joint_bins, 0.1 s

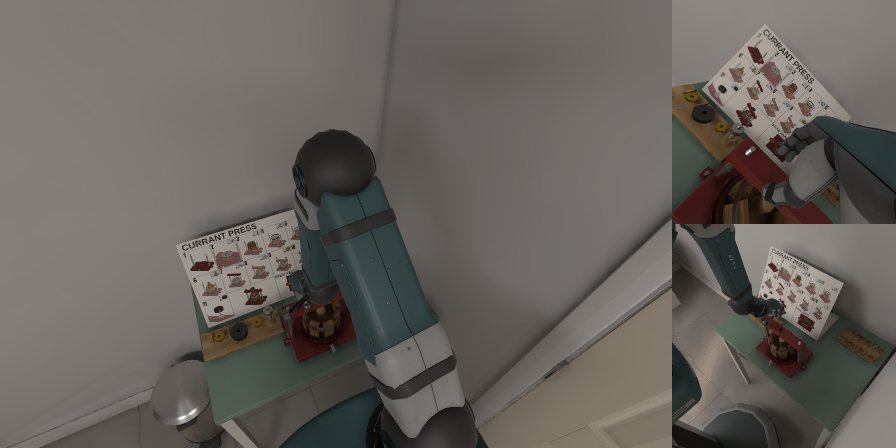R joints -5 42 133 -32 -1, 490 50 210, -1 -1 -100, 100 10 -1, 45, tips 15 17 124, 21 76 125, 4 76 125. Torso joints 842. Base. Camera 15 144 1014, 64 -26 -72, -38 -93 0

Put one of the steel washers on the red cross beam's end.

128 128 128 128 128 118 128 128 128 128 128 128 128 128 128 128 128 128 128
